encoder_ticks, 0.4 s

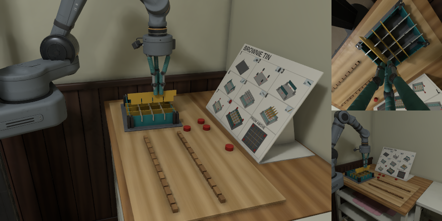R joints -30 56 18 113 -16 58 -21, 481 -65 125, -1 0 -100, 34 94 -1, 7. Torso joints 726. Base. Camera -9 -873 470, 50 77 -41, 84 -54 0
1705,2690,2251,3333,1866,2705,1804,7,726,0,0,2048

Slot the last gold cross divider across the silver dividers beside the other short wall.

1619,2624,2279,3296,1868,2716,1961,0,726,0,0,2048
